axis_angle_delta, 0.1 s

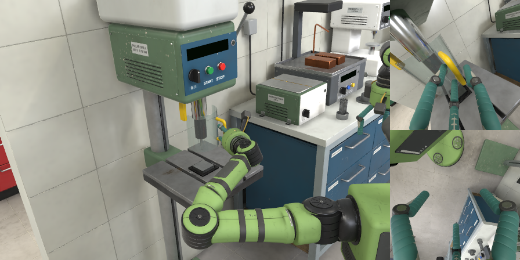R 287 0 251, 0 0 -100, 0 100 0, 102. L 481 447 181, 94 32 -13, 33 -95 0, 39. Camera -647 438 727, 90 9 -43, 6 -100 -7

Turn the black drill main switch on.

right position: -0.1 0.0 0.0; gripper: 10.2
left position: -3.2 -0.4 2.0; rotation: -0.76 -0.56 0.31 5.8
